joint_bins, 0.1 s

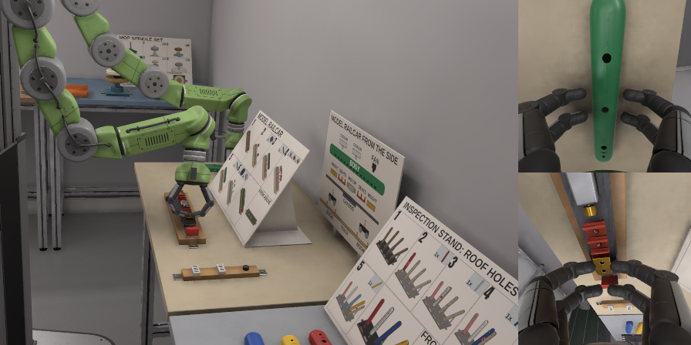R joints -20 10 3 91 105 142 132, 467 -144 49, 1 -34 -94, 99 12 -4, 18, tips 18 -19 131, 18 15 131, -18 11 130, -18 -11 130. L joints 23 27 17 41 148 102 41, 561 398 2, 0 0 -100, -9 100 0, 47, tips 18 31 131, 18 -32 131, -18 -31 131, -18 31 131. Torso joints 830. Base. Camera 589 -1543 681, 3 94 -33, 100 0 9

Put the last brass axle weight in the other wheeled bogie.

128 128 128 128 129 127 129 5 128 128 128 128 128 128 128 128 128 128 128 128 128 128 128 128 128 128 128 94 128 128 128 128 128 128 128 128 128 128 128 128 128 128 128 128
